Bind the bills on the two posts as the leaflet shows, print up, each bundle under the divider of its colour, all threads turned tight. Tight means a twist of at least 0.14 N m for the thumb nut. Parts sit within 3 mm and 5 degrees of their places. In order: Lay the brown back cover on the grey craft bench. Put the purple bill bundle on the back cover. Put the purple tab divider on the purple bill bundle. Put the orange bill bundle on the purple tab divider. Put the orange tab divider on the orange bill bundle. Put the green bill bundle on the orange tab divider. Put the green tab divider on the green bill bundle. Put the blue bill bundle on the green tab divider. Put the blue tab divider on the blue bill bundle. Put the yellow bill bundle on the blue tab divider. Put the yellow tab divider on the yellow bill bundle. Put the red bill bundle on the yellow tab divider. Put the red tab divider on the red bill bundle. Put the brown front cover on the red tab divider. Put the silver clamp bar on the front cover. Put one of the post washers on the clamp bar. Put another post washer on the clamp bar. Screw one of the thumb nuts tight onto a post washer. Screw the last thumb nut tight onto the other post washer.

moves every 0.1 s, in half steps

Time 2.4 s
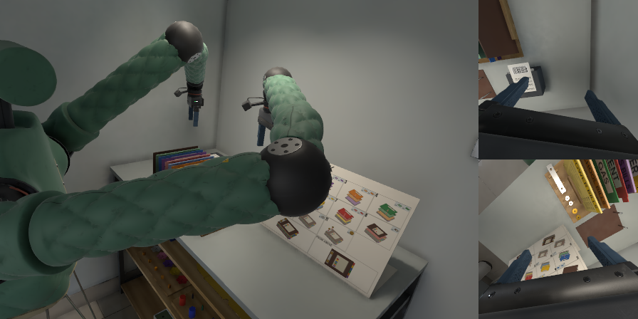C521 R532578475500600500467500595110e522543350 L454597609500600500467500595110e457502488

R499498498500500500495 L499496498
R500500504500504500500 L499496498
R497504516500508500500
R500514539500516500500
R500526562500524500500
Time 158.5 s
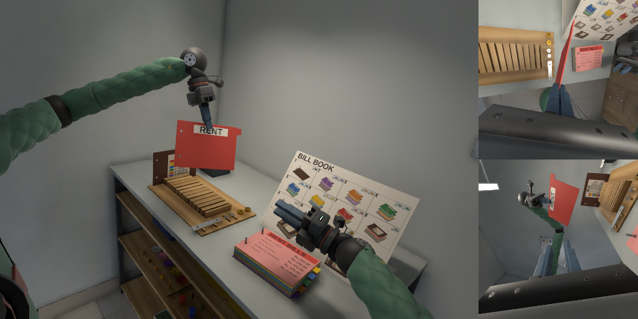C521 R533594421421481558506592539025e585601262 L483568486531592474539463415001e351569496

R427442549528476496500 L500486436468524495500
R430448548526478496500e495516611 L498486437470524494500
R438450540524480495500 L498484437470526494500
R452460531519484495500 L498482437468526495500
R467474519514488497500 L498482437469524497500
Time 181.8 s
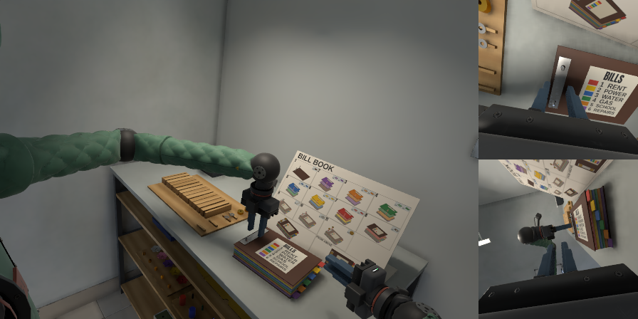C521 R567617396448507585505600495014e580585227 L527635446500600500571500430032e409589491

L462472557
L449494579
L444512589500500500497
L440516597
L444514589
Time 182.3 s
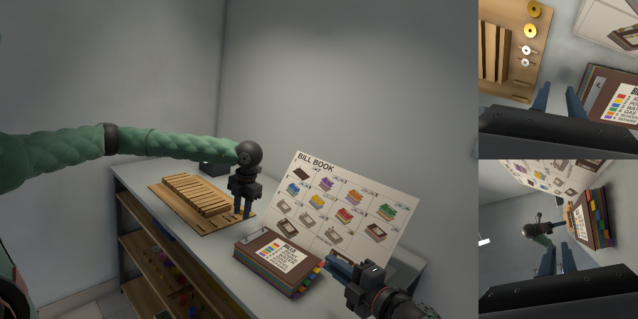C521 R567617396448507585505600495014e580585227 L515634467500600500571500430029e392587495

L446514584
L457510567500502500500
L470506545
L484502525
hold
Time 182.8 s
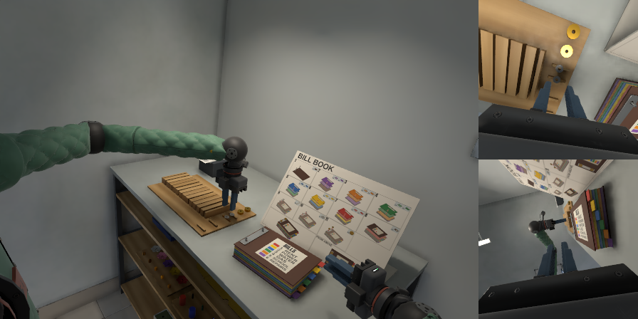C521 R567617396448507585505600495014e580585226 L506637482500600500571500429029e380587496

L496498501
hold
hold
L497506499e508502499
L497514499e510504498
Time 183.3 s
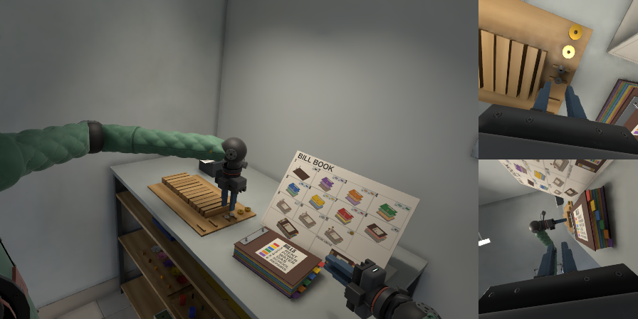C521 R567617396448507585505600495014e580585227 L505638482500600500571500429029e379587496

L496518501
L496520500
L496522500
L497524499
L498524501
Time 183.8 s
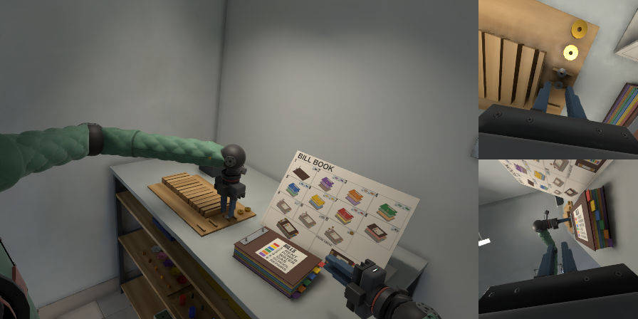C521 R567617396448507585505600495014e580585227 L505645482500600500571500429029e379589496

L498522501
hold
L497502499
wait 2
L498498501
L498500501
hold
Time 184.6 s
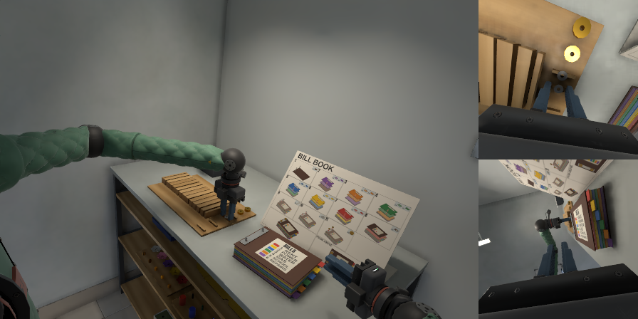C521 R567617396448507585505600495014e580585227 L505647483500600500571500429029e379591495

L497500499500500500471
hold
hold
hold
L498498501
L498488501
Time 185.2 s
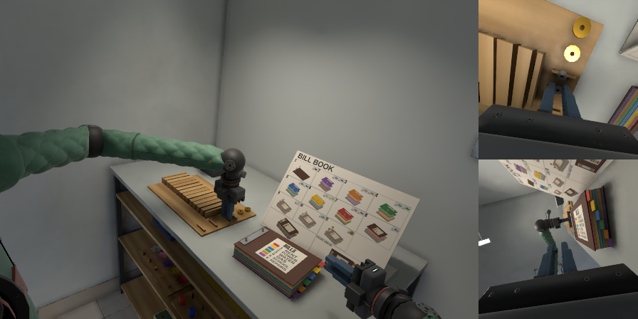C521 R567617396448507585505600495014e580585227 L505647483500600500571500429016e379591495

L497472499
L502448495
L508432488
L530438467
L554454444
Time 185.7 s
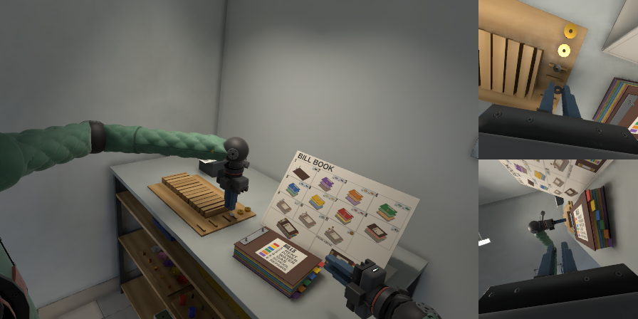C521 R567617396448507585505600495014e580585226 L508635479500600500571500429016e383587496

L566468430500498500500
L568474430e589496486
L565474429e590494483
L564472431e593492480
L561478434e590498477
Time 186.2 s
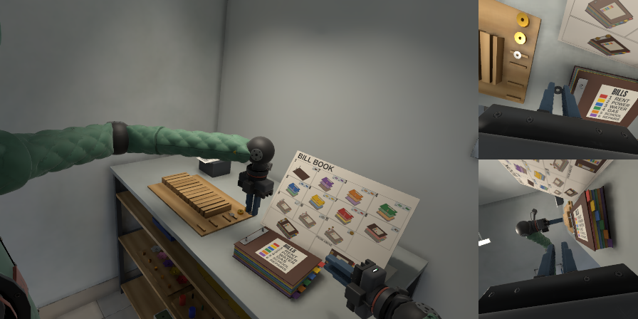C521 R567617396448507585505600495014e580585227 L526628461500600500572500430016e404584493

L554486444500498500500
L532502465
L510514486
L499512498
hold
